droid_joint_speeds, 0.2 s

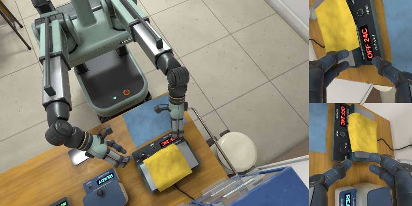R joints 8 107 207 38 -80 -17, 761 -126 937, 48 54 -69, 82 0 57, 30, tips 0 -24 146, 12 23 147, -12 23 146. L joints -2 106 197 14 -77 -18, 757 92 885, 46 -24 -85, -81 28 -52, 41, tips 0 30 146, 12 -28 147, -12 -28 147. Torso joints 413. Camera 921 -82 1720, -34 17 -92, 47 88 -1

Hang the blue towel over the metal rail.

[0.21, 0.15, 0.005, 0.08, -0.24, -0.06, 0.76, 0.000, 0.000, 0.000, 0.000, 0.000, 0.000, 0.000, 0.000, 0.000, 0.01, 0.04, -0.008, -0.12, -0.27, -0.63, 0.67, 0.000, 0.000, 0.000, 0.000, 0.000, 0.000, 0.000, 0.000, 0.000, 0.000]
